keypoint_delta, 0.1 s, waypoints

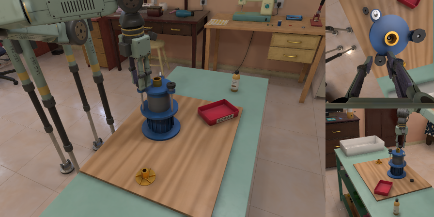R -96 338 635, 0 100 0, 71 0 -70, 37. Base. Camera 572, -4 58 81, 100 6 0

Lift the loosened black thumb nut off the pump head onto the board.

R499500500537499516464499482 B500500500
